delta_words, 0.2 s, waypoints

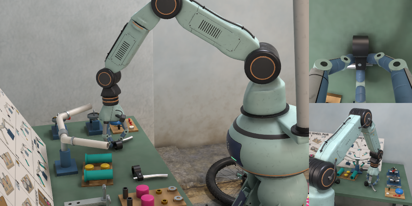R -163 717 1629, 3 100 -6, -100 3 -3, 24, tips 0 -19 147, 18 10 147, -18 10 147. Base. Camera 733, 0 33 94, 100 1 0

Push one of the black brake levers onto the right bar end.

R up 3 close 18t500506499i494497499m506497498 B499500500
